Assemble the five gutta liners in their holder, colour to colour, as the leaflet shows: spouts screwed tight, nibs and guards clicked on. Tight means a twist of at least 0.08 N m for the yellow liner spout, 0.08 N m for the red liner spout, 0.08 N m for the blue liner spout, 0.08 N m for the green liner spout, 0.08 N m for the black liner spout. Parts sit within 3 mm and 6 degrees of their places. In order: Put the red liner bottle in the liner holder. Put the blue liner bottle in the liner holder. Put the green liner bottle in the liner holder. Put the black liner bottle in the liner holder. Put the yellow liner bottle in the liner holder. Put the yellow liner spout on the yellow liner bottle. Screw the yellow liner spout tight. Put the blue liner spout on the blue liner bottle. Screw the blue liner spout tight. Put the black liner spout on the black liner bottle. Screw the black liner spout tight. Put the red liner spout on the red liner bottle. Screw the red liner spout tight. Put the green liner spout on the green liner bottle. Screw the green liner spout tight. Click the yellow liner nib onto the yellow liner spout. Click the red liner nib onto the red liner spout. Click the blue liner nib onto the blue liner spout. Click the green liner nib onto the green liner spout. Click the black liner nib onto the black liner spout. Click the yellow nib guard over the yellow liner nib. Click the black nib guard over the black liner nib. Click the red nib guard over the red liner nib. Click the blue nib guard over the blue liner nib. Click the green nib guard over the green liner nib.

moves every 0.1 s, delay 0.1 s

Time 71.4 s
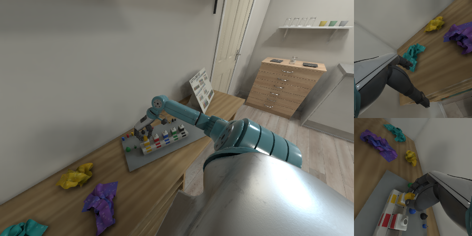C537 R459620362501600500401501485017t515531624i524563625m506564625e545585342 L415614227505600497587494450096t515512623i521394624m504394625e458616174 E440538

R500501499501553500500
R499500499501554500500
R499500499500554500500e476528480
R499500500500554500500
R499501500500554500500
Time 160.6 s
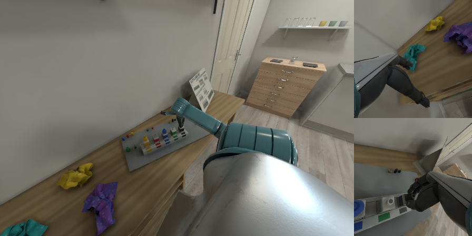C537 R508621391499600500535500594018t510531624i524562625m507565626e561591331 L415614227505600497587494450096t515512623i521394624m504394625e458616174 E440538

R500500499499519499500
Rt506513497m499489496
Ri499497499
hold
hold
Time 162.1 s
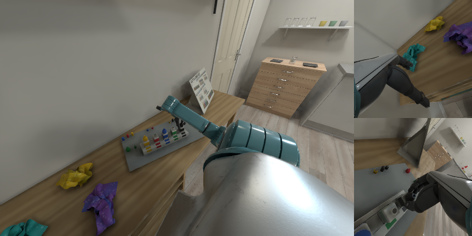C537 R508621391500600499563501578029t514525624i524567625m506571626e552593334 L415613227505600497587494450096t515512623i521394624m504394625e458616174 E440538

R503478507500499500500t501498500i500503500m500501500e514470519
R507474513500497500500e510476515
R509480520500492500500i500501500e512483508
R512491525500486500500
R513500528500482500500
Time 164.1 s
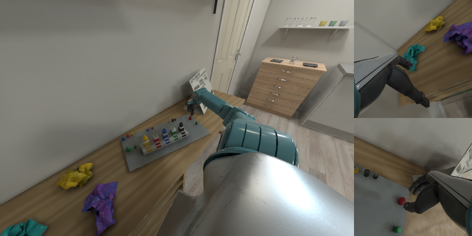C537 R527627432500600500479500598034t515522624i524571625m506571625e563575343 L415613227505600497587494450096t515512623i521394624m504394625e458616174 E440538

hold
hold
hold
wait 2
R499507500
R499515501
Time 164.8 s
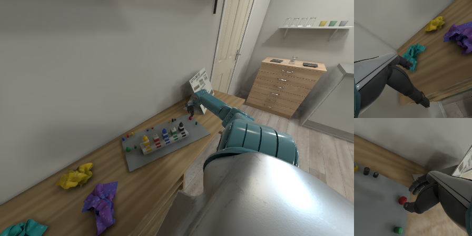C537 R527630432500600500479500598034t515522624i524571625m506571625e562575342 L415613227505600497587494450096t515512623i521394624m504394625e458616174 E440538

R499520501
R500520500t500502500i500499500m500498500
R500516499t500504500i500493500m500495500
R500511500i500497500
R500506500t500504500i500496500m500495500
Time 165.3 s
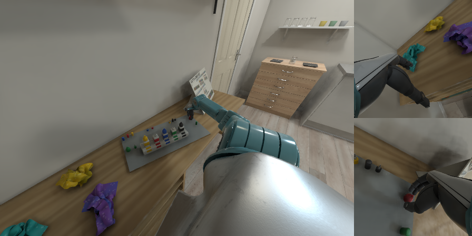C537 R527638432500600500479500598030t515524624i524570625m506569625e559579342 L415613227505600497587494450096t515512623i521394624m504394625e458616174 E440538

R500503500t500503500i500496500m500495500
Rt500503500
Rt500503500m501500500
Rt501505499i499500500m500498499
Rt501512497i499497499m500495498
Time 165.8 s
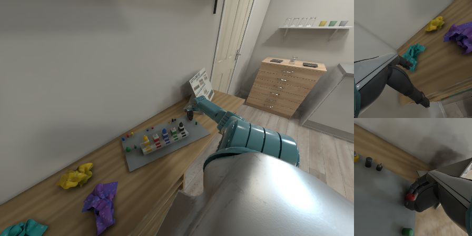C537 R527640432500600500479500598021t515527624i524564625m506564626e558579342 L415613227505600497587494450096t515512623i521394624m504394625e458616174 E440538

Rt501514496i499495498m499492497
R499497499500499500500t501510497i500496498m500494497
R497490497500496500500t500510497i500495498m500492497
R492483491500490500500i500495499
R485480482500482500500
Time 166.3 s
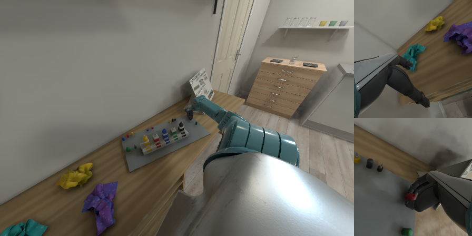C537 R527638432500600500477500597019t516530624i524563624m506564625e559579342 L415613227505600497587494450096t515512623i521394624m504394625e458616174 E440538

R479479476500476500500t500512497
R476481473499473500500t500514496m499492497
R474484472499473500500t501516496i499494499m499491497
R473485472499472500500t501516495i498494498
R474484471499472501500t501516495i498493498m500490496e506493500
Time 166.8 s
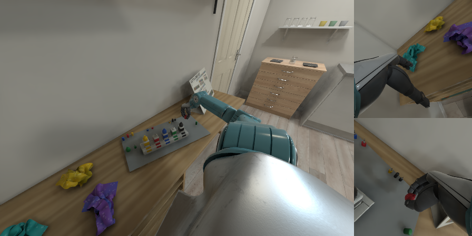C537 R516628420501600500440500580018t515530624i524562625m506564625e568576340 L415613227505600497587494450096t515512623i521394624m504394625e458616174 E440538

R474484471499472501500
R474485471500473500500
R473485471500473500500t500514496i500496499
R474484471499472500500
R474484472499472500500
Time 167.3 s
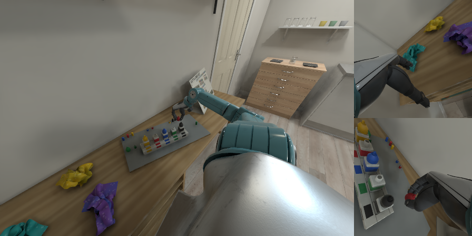C537 R503620405501600501409500542017t516531624i523561624m507564625e569573340 L415614227505600497587494450096t515512623i521394624m504394625e458616174 E440538

R474484472499472501500
R474485472499473501500t500513497i499497499m499490497
R474485471499473500500t500512497m499491497
R474484471500473500500
R474484472500473500500t500511497i500497499m500492497
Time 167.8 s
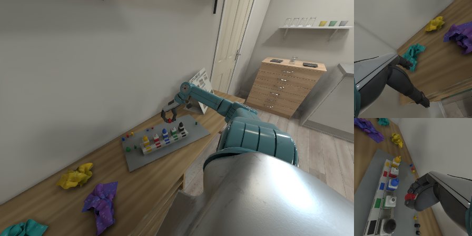C537 R489612390500600500400501494018t516530624i524562625m506563626e563569345 L415614227505600497587494450096t515512623i521394624m504394625e458616174 E440538

R474485472499473500500t499508497i500498499m500494497
R473488471499472500500t499507498i500499500m500494498
R473493471499472500500t499506498m500495498
R477504475499475500500t499509498i499498500m500494498
R483520482500478500500i499497499
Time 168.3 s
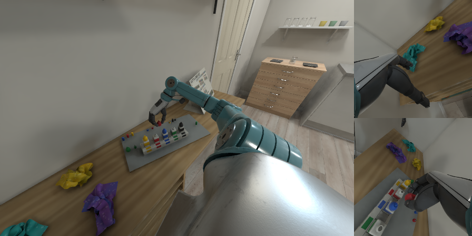C537 R476606375501600501415501447019t515529624i524563625m506564626e550570349 L415614227505600497587494450096t515512623i521394624m504394625e458616174 E440538

R490527489500484501500t500510498
R496524495m500493497
R500515499500498500500t500509498
R501507500t500508498i500498500
R500502500m500494498
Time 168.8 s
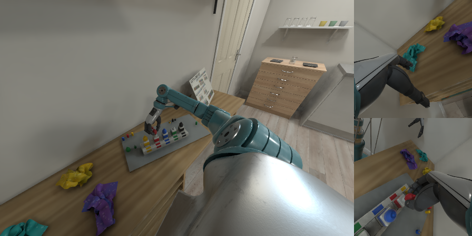C537 R471616369500600500430500429018t515529624i524562625m506564625e542576348 L415613227505600497587494450096t515512623i521394624m504394625e458616174 E440538

hold
Ri499499499
Rt500507498
Rt500506499m500495498
hold
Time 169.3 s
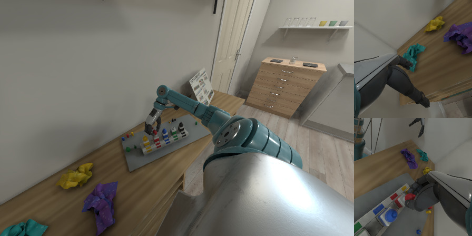C537 R471616369500600501430500429019t515529624i524563625m506564626e542576348 L415614227505600497587494450096t515512623i521394624m504394625e458616174 E440538

Rt500508498i500498500m500494498
Rt500509498
hold
R500501500t500508498
R500503499t500507498
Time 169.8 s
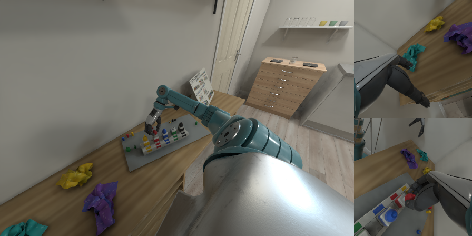C537 R471616369500600501430500429019t515529624i524563625m506564626e542576348 L415614227505600497587494450096t515512623i521394624m504394625e458616174 E440538

R501506498t500506498i500499499
R501508499
R500508500m500495498
R500505500500502500500t501508498i499498500m500494497
R500502500500507500500t501511498i499497500m500493497
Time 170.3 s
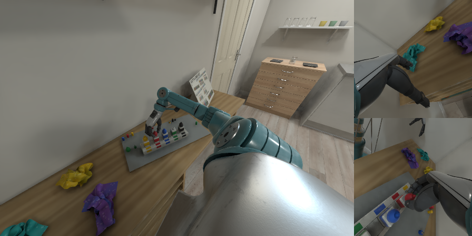C537 R471619369500600500430500429019t515529624i524563625m506564626e542577348 L415614227505600497587494450096t515512623i521394624m504394625e458616174 E440538

R501502500500526500500t501514496i499496499m499492496
R501502500500545500500t501516495i499495498m499491496
R501502500500555499500t501516495
R500502499500555500500m500490497e537496488
R499502499500555501500t501516495e522516481
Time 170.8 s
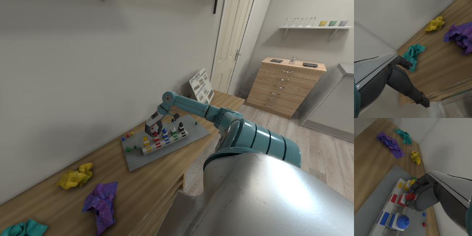C537 R471620369501600501406501466018t515530624i524562625m506564625e556575345 L415614227505600497587494450096t515512623i521394624m504394625e458616174 E440538

R500501499500555501500i499494499m500489496e508529479
R501501500500557501500
R500502500500558500500
R500502500500558500500
R500502500500559500500t501514496i499495498m499490496
